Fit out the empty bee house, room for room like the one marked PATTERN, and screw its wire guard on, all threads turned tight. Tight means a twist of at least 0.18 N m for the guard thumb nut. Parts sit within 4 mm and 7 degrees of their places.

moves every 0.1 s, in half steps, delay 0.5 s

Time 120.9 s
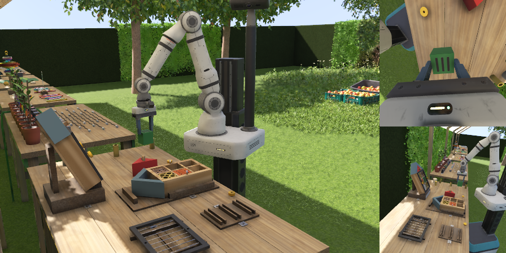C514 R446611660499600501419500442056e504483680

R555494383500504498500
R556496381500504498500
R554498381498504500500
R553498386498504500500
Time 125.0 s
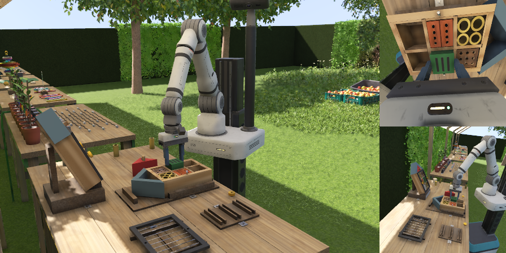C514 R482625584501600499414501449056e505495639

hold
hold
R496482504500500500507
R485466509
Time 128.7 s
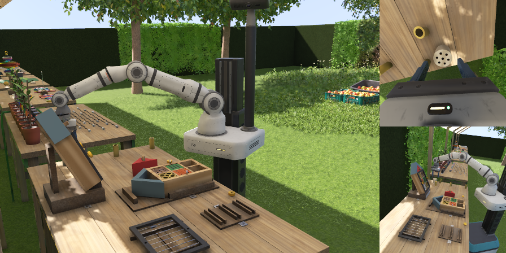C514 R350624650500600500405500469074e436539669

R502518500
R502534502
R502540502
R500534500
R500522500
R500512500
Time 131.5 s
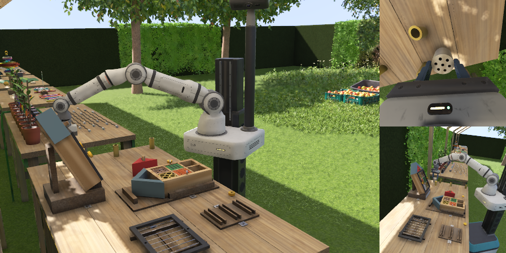C514 R350627650500600500405500468055e437538669

R613484430
R615492431
R615496433500500498500
R615498435500502498500
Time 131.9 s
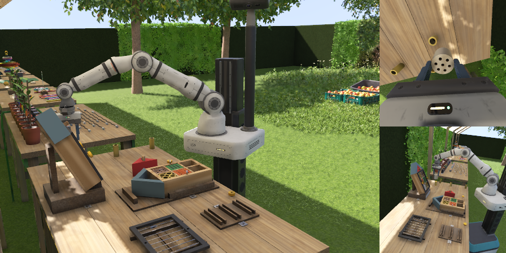C514 R365609640500600500405500468055e449519665

R616498437
R618496439
R620496441
R620496441
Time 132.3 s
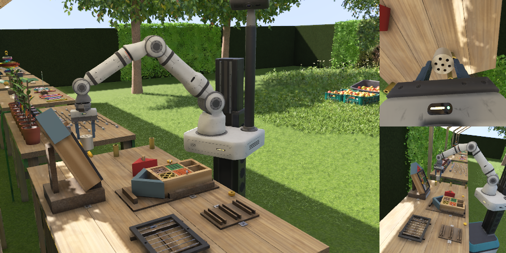C514 R387607627499600500405499469055e465506660

R620498443500502498500
R620498445
R622496445
R624496447
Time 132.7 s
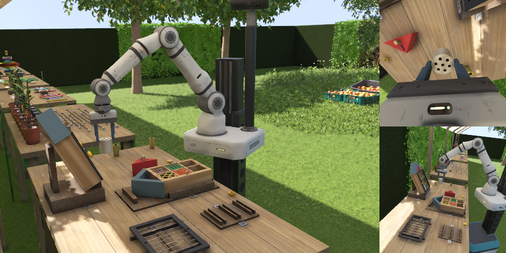C514 R412607613500600500405500470055e479497656

R623496449
R623498451500502500500
R625498454
R625496454
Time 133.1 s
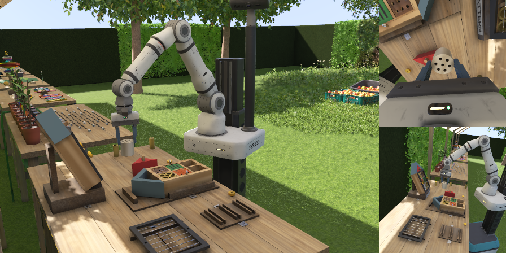C514 R438607601500600500404500471055e492492653

R621496457
R614498461
R604498466
R589500472498502498500
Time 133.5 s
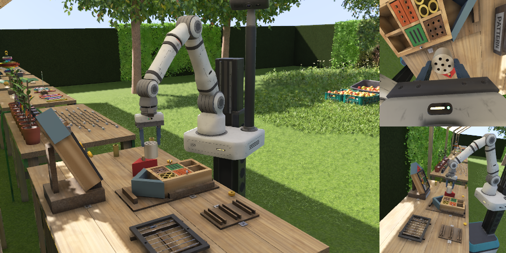C514 R465606591500600501404500472055e505489652

R570510479
R552518483
R529524489
R510526497
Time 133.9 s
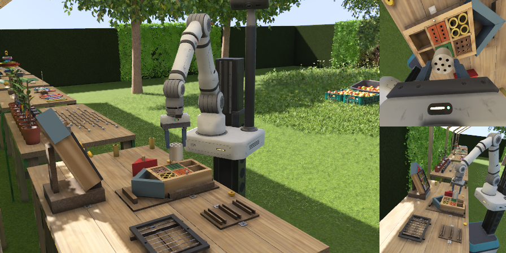C514 R490606583500600501404500472055e514488650

R500516500
hold
hold
R500500502
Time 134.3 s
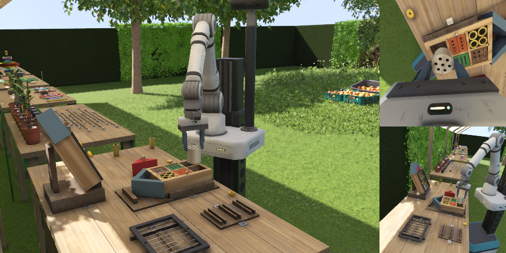C514 R504609579501600500404501473055e518489646

hold
hold
hold
hold
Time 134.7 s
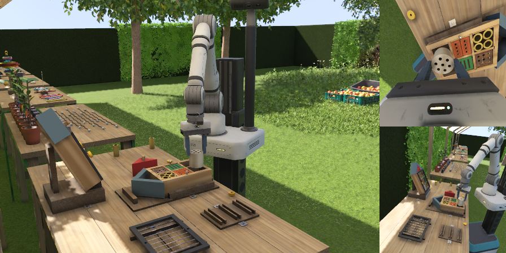C514 R505612578501600500404501473055e517490645

hold
R500508500499500492500
R500516500496500484500
R494514501
R490508503498500496500
R494504503500500502500
R498506502501500506500
R502512500505500511500
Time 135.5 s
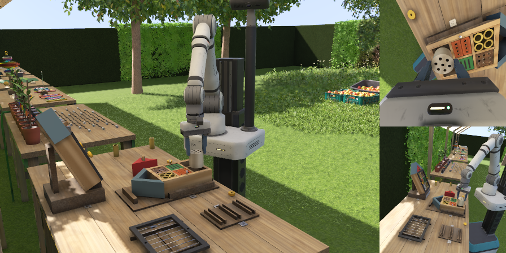C514 R505613578505600499404504473055e516490644

R506518499505500515500
hold
hold
hold
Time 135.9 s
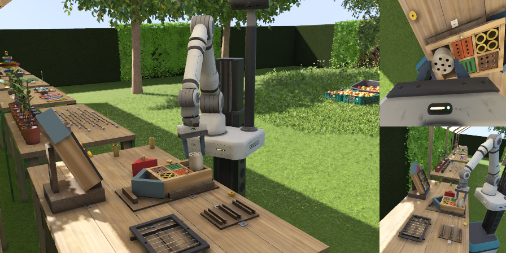C514 R504614579508600498404507473055e515491644

hold
R502520500
R502538502
R502544500
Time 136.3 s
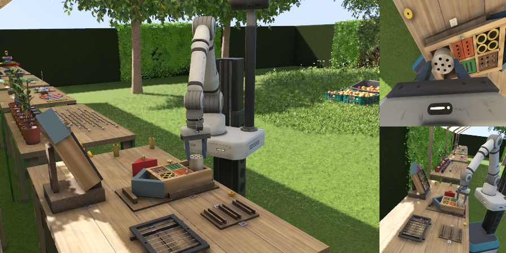C514 R505617578501600500404501473055e516491642

R500534500
R500520502
R500510502500500500512
hold
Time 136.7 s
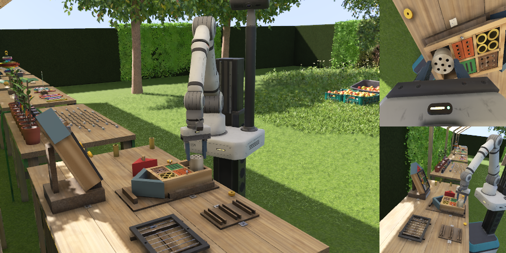C514 R505621578501600500404501473055e516493639

hold
hold
hold
hold
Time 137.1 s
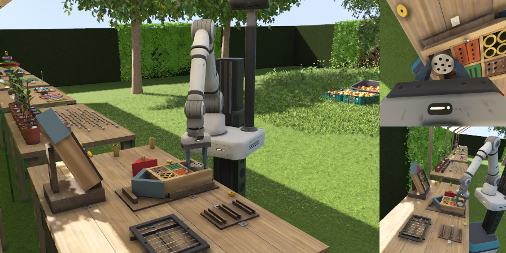C514 R505626578501600500404501473055e515495635

hold
hold
R496482504500500500478
R487468513
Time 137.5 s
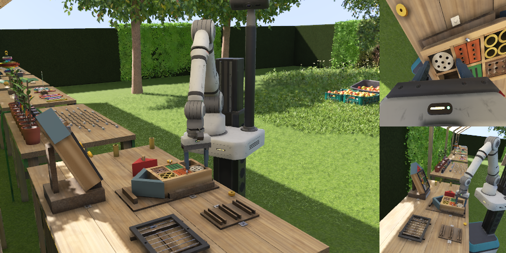C514 R505626578501600500404501473067e515495635

R469464531
R451472548
R433480568500502500500
R422488585
R417494595502504502500
R418498599
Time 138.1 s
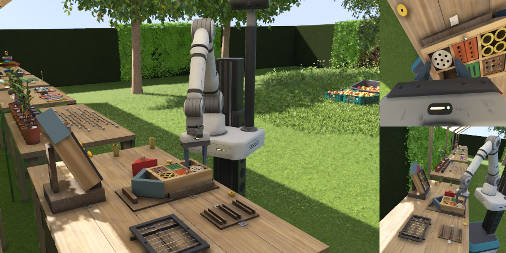C514 R503622580501600500404501473052e515492641

R424500601500504500500
R428500604500504500500
R431500608
R435498610502504502500
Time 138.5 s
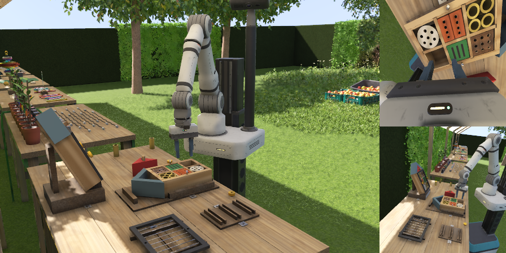C514 R488618596501600499403501474045e509488652

R441500613
R445500615502504500500
R449500618502504500500
R453500618
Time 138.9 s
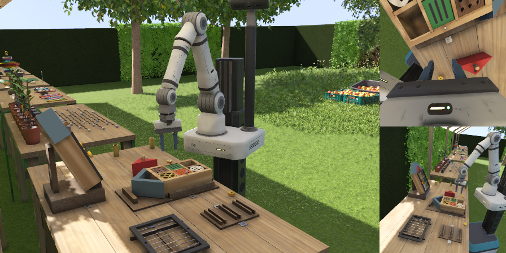C514 R472618617501600499403501477045e505485663

R460500621500504502500
R464500623
R468500624502504500500
R472500624502504500500
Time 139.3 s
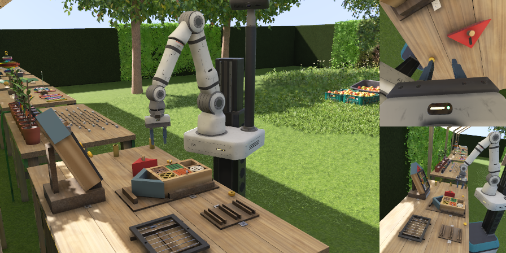C514 R459618642501600500402501480045e502484673

R477500618
R483500613502502500500
R489502599
R490508585502502500500
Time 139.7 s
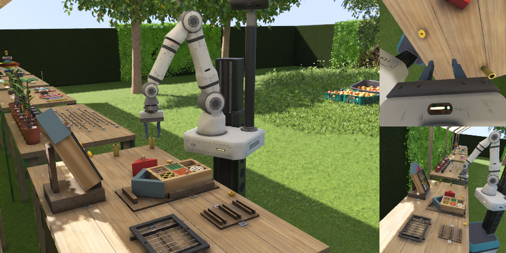C514 R450618671501600499402500482045e501483682

R493514570
R495520554
R497526530
R499526510
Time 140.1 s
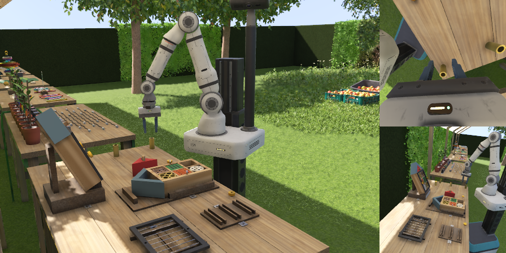C514 R446618692501600499401500484045e499484690

R500516502
R500504500
hold
hold
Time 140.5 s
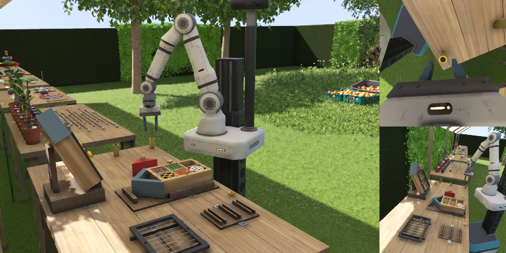C514 R445622706501600499401500485045e493486695

hold
hold
hold
R500518500
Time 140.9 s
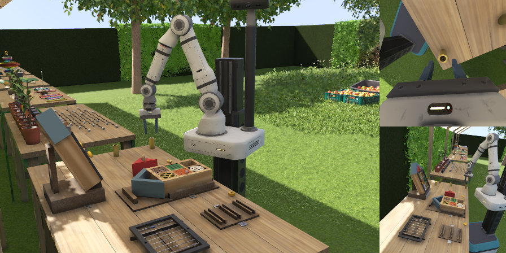C514 R445624706500600500401500485045e491486696

R500536500
R500538500
R500530500
R502518500
R500510500
R500504500
